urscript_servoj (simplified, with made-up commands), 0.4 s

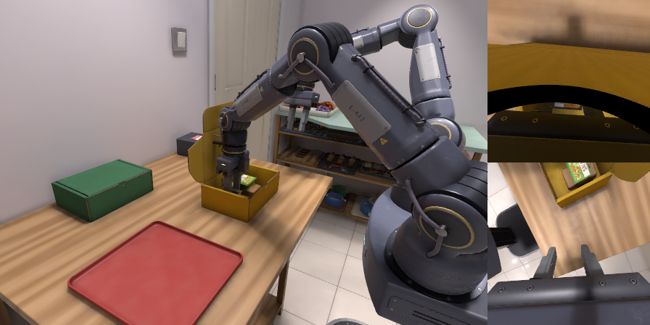R joints 18 21 19 93 -12 67 -65, 468 -229 980, 0 27 -96, 94 -34 -9, 41. L joints -25 59 -11 73 -12 56 25, 560 38 824, 0 1 -100, -1 -100 -1, 40. Torso joints 469. Base. Camera 190 683 1226, 43 -82 -38, -88 -48 4
right: servoj([0.3078, 0.3705, 0.3374, 1.6153, -0.2159, 1.1770, -1.1263])
right: rq_move(161)
left: servoj([-0.4317, 1.0327, -0.1985, 1.2677, -0.2081, 0.9696, 0.4417])
left: rq_move(163)
set_torso([0.469])
set_base([0.000, 0.000, 0.0000])

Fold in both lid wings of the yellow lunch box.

left: servoj([-0.4326, 1.0341, -0.1984, 1.2692, -0.2083, 0.9663, 0.4430])
left: rq_move(129)
set_base([0.000, 0.000, -0.0001])
